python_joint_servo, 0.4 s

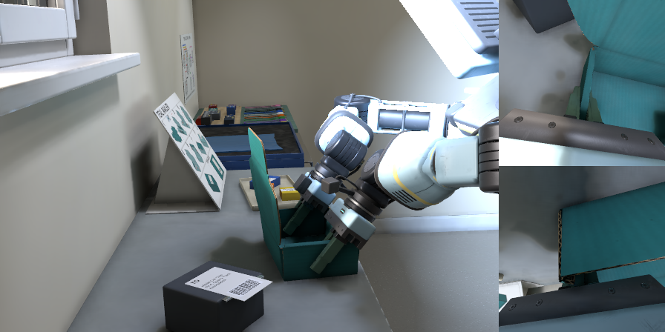R joints 130 29 -97 109 -126 76 -98, 606 -91 846, 62 3 -78, -6 100 0, 9. L joints 142 32 -112 115 -123 72 -85, 587 124 847, 63 3 -77, 5 -100 0, 8. Torso joints 281. Base. Camera 787 1133 1282, -8 -97 -23, -99 9 -4
right.servo_j([2.268, 0.515, -1.702, 1.894, -2.196, 1.331, -1.705])
right.gripper.move(0.009)
left.servo_j([2.478, 0.552, -1.947, 2.005, -2.141, 1.253, -1.478])
left.gripper.move(0.008)
torso.move(0.281)
base.move(0.000, 0.000, 0.000)

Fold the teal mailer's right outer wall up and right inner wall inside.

right.servo_j([2.253, 0.466, -1.705, 1.858, -2.230, 1.330, -1.679])
right.gripper.move(0.000)
left.servo_j([2.470, 0.616, -1.965, 2.020, -2.179, 1.214, -1.509])
left.gripper.move(0.005)
